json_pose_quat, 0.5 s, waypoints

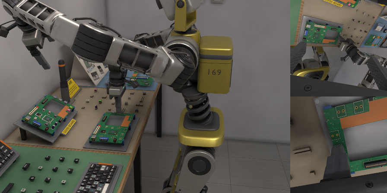R 326 -111 897, 1 0 -100, -1 100 0, 0. L 473 180 1244, -9 -54 -83, 16 -83 53, 110. Base. Camera -37 1197 1569, 17 -90 -41, -98 -18 -2
{"right": {"position": [0.326, -0.111, 0.897], "rotation": [0.003, -0.003, 1.000, 0.002], "gripper": 0.000}, "left": {"position": [0.473, 0.180, 1.244], "rotation": [0.280, 0.955, 0.066, -0.067], "gripper": 0.110}, "base": [0.000, 0.000, 0.000]}

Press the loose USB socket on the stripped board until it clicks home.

{"right": {"position": [0.326, -0.111, 0.882], "rotation": [0.000, -0.001, 1.000, 0.001]}, "left": {"position": [0.475, 0.180, 1.243], "rotation": [0.280, 0.955, 0.066, -0.068]}}
